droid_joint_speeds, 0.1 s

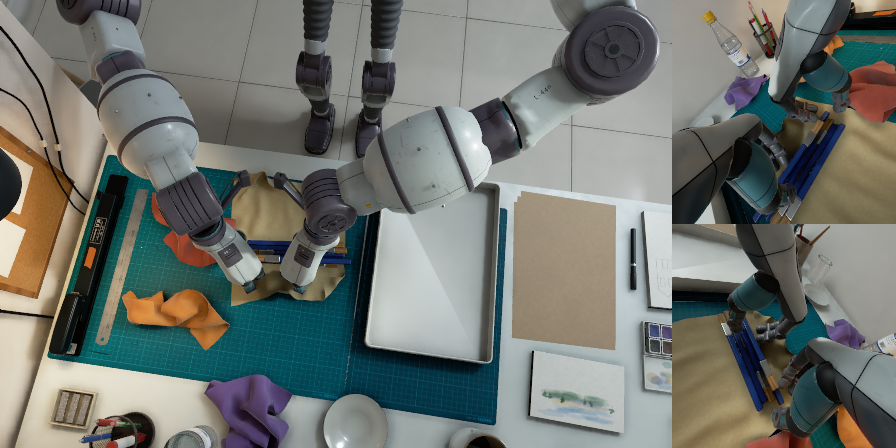R joints 56 31 -51 85 50 -71 -2, 720 -137 33, -21 -17 -96, 74 61 -27, 30, tips 21 33 153, 30 84 155, 6 83 154. L joints 87 26 -102 86 55 -56 55, 702 0 35, -26 9 -96, -91 30 27, 30, tips 21 -32 153, 30 -83 155, 6 -83 154. Torso joints 529. Base. Camera 924 78 1038, -29 -3 -96, -14 99 1

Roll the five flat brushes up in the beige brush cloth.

[0.00, 0.00, 0.00, -0.01, 0.00, 0.00, 0.00, 0.75, 0.000, 0.000, 0.000, 0.000, 0.000, 0.000, 0.000, 0.000, 0.000, 0.00, 0.00, 0.00, -0.01, 0.00, 0.00, -0.01, 0.75, 0.000, 0.000, 0.000, 0.000, 0.000, 0.000, 0.000, 0.000, 0.000, 0.000, 0.000, 0.000, 0.00]
